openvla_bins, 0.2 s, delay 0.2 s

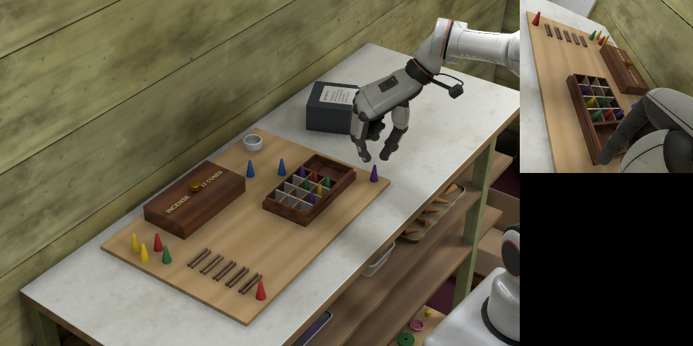R 255 -43 1906, -3 81 58, -98 8 -15, 6, tips 21 47 176, 23 87 178, 9 62 105, -14 57 94, -30 55 85. Camera 1182, -2 -81 -59

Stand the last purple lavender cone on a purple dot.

129 132 131 128 128 128 12 128 128 128 128 128 128 128 128 128 128 128 128 128 128 128
